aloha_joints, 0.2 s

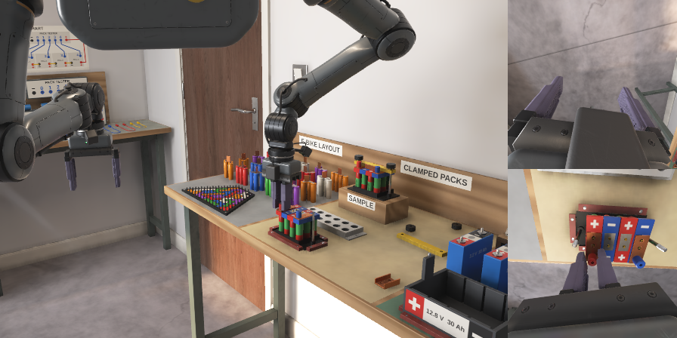R joints 45 60 -97 114 -52 -37 4, 255 -280 92, 0 0 -100, -79 -61 0, 20. L joints -27 7 -13 130 0 -102 15, 261 187 184, 0 0 -100, 0 -100 0, 94. Torso joints 721. Base. Camera -907 2 523, 95 -17 -27, -18 -98 -2
[-0.473, 0.123, -0.235, 2.265, 0.001, -1.778, 0.263, 1.00, 0.789, 1.046, -1.700, 1.984, -0.903, -0.645, 0.076, 0.21, 0.721, 0.000, 0.000, 0.000]

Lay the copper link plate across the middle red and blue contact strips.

[-0.473, 0.123, -0.235, 2.265, 0.001, -1.778, 0.264, 1.00, 0.800, 1.057, -1.692, 2.009, -0.929, -0.645, 0.097, 0.29, 0.721, 0.000, 0.000, 0.000]
